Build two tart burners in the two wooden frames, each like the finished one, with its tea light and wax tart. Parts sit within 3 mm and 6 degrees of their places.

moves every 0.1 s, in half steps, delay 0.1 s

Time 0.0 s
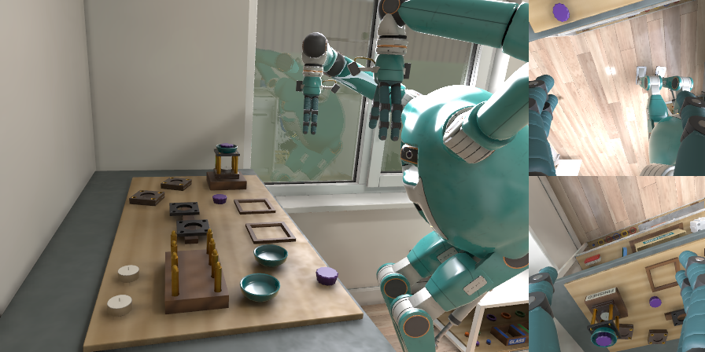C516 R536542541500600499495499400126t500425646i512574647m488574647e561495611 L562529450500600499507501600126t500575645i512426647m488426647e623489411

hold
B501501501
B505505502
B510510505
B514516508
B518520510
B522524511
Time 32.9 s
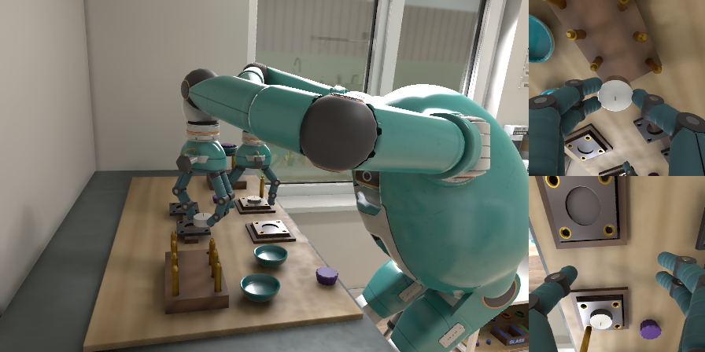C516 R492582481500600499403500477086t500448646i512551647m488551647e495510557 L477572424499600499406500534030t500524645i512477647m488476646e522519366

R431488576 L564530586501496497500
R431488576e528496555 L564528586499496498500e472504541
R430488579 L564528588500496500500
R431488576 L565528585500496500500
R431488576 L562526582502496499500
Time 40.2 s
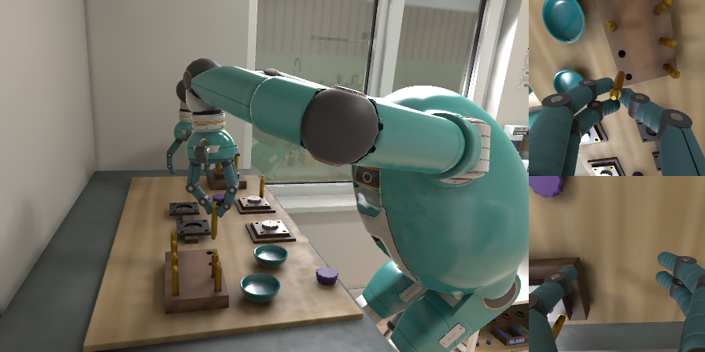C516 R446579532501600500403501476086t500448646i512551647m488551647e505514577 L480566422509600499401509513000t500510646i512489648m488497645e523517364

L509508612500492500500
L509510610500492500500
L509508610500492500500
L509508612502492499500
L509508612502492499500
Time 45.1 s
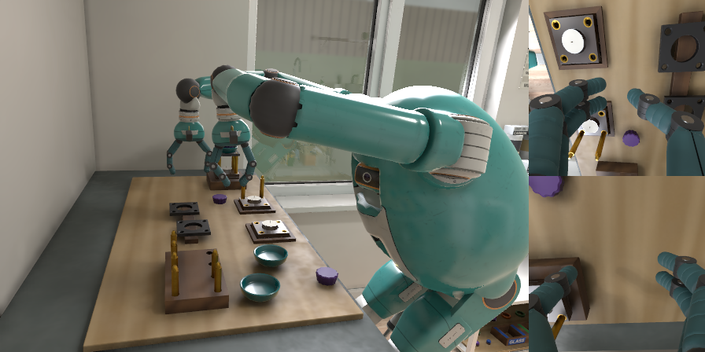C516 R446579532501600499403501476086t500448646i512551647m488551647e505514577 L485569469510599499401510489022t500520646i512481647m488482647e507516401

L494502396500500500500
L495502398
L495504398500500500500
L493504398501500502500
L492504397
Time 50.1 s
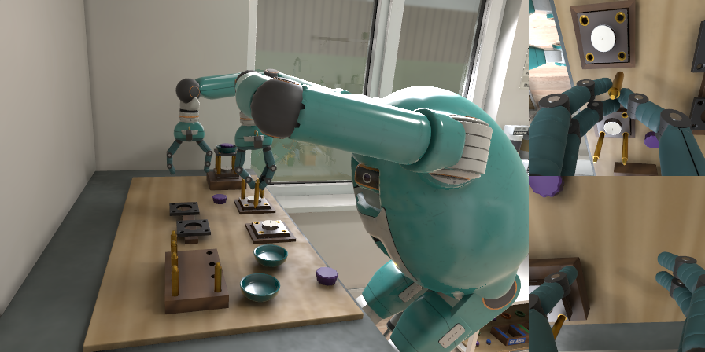C516 R446579532501600500403501476086t500448646i512551647m488551647e505514577 L499571477510600501401510489000t500509645i512487647m488497645e506516403

L522508595
L521510587
L515514563
L509516542
L504510518
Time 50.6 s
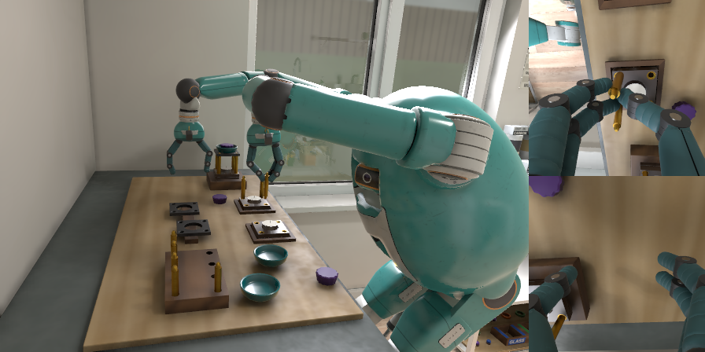C516 R446579532501600500403501476086t500448646i512551647m488551647e505514577 L504574502510600501401510489000t500509645i512487647m488497645e506517428

hold
hold
hold
hold
L498506501498500496500t500495498i500509496
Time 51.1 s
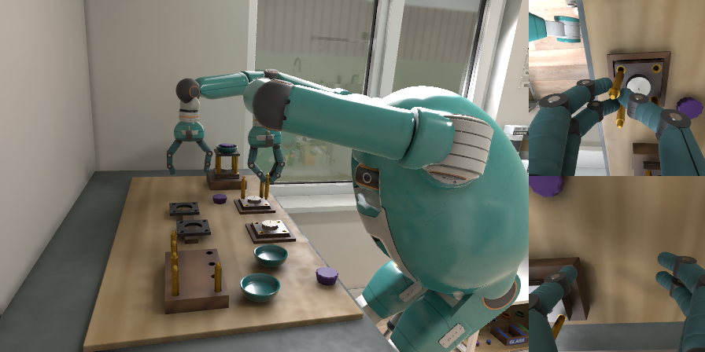C516 R446579532501600500403501476086t500448646i512551647m488551647e505514577 L505575503509600502401509489000t500509645i512487647m488497645e507517428

L499514503495500493500
L499520503
L500520500497502499500
L499516498
L500512500
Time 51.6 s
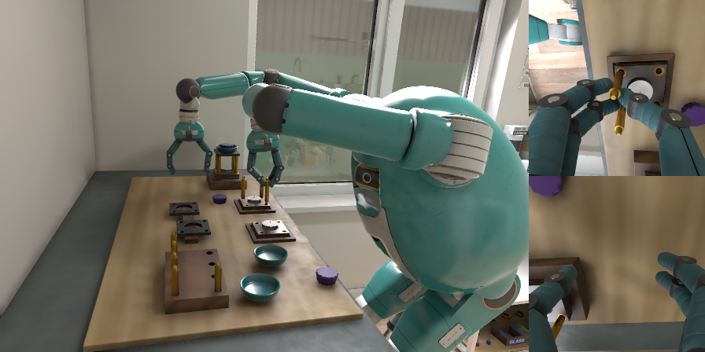C516 R446579532501600500403501476086t500448646i512551647m488551647e505514577 L505579504512599499401512489000t500509645i512488647m488497645e507520430

L500508500
hold
hold
hold
L500500500500498500500t500497499i500504499
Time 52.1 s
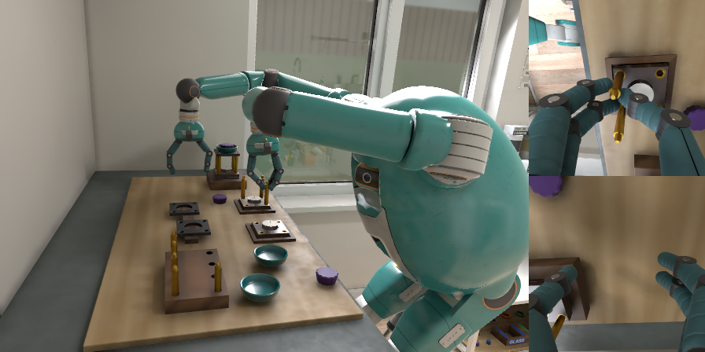C516 R446579532501600500403501476086t500448646i512551647m488551647e505514577 L505581503512599499401512489000t500509645i512488647m488497645e506521430

Lt500501500i500501500
Lt500502500i500499500m500498500
L500498500t500503500i500497500m500497500
Lt500503499i500496499m500495500
L500496500t500508500i500492500m500489501
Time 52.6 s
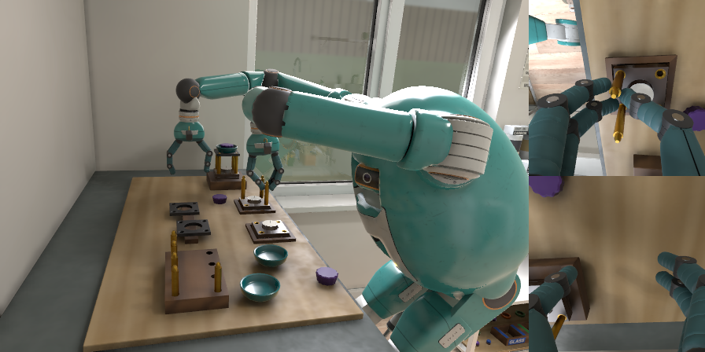C516 R446579532501600500403501476086t500448646i512551647m488551647e505514577 L505580504512599499401512488004t500512646i512485647m488495645e506521430

L498478496t500508500i500494500m500488501
L497456488i500498500
L495442469m500494501
L493440449500502500500
L486462423m500498501
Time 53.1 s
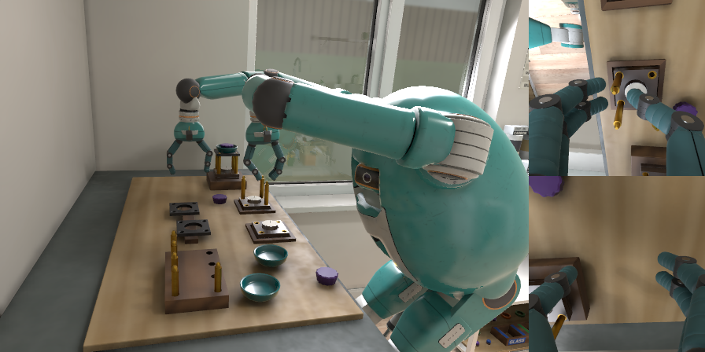C516 R446579532501600499403501476086t500448646i512551647m488551647e505514577 L503569497512599499401512489021t500520646i512480647m488482646e506515424

L483490405500500500500
L481504397
L480504395500500500500e509502400
L480504395e516500401
L480504395500500500500
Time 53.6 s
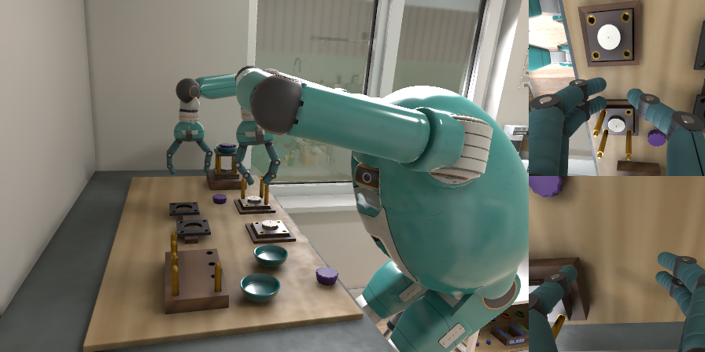C516 R446579532501600499403501476086t500448646i512551647m488551647e505514577 L499568473511599500401511489022t500520646i512481647m488481647e507515403

L481506397500500500500
L481504397
L482504394501500502500
L482504394
L480504395
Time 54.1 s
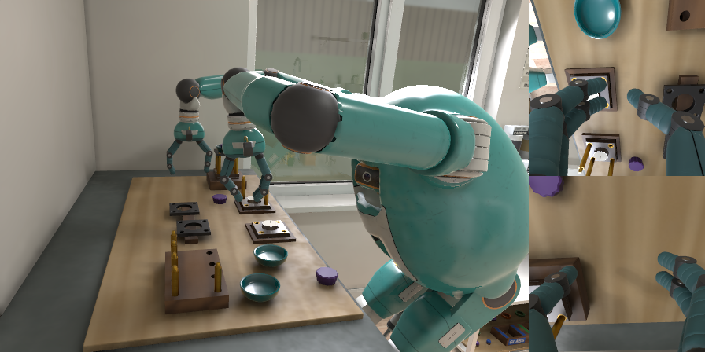C516 R446579532501600499403501476086t500448646i512551647m488551647e505514577 L494569445511599501401511489022t500520646i512481647m488481647e514516378

L480504395
L481504397
L480504395501500502500e551498443
L481504397e552492449
L482506394e548500455
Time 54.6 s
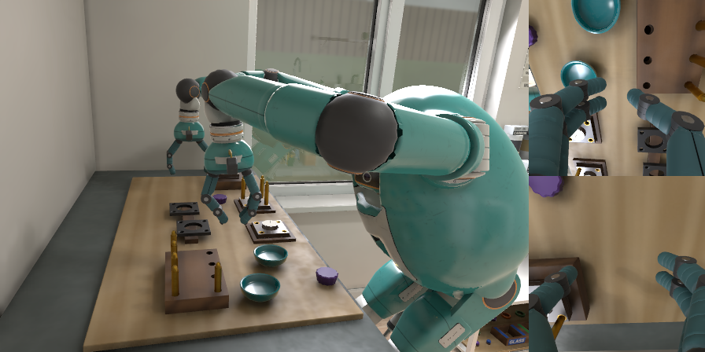C516 R446579532501600499403501476086t500448646i512551647m488551647e505514577 L488571416510599501401510489022t500520646i512481647m488481647e527517359

L484508402e544506461
L484512409e540504467
L487514431
L492514458
L496512480
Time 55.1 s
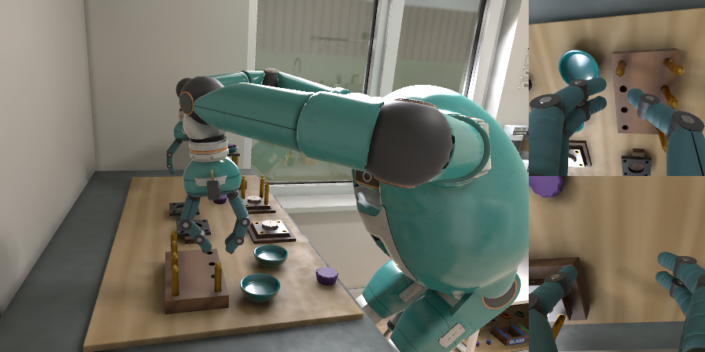C516 R446579532501600499403501476086t500448646i512551647m488551647e505514577 L484573393510599501401510489022t500520646i512481647m488481647e538518350

L498504495
hold
L501500502501500502500
hold
L500500500500500500500
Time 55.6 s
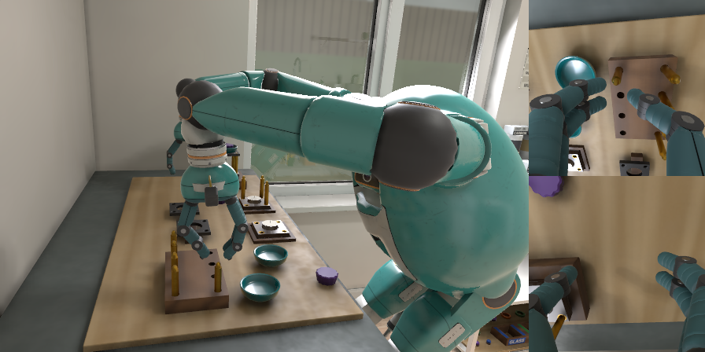C516 R446579532501600500403501476086t500448646i512551647m488551647e505514577 L484574392509600501401509489022t500520646i512481647m488481647e539519349

L500502500
L503510501
L504520500499502498500
L503532501
L501538502t500496500i500505500m500505500
L500530500t500495500
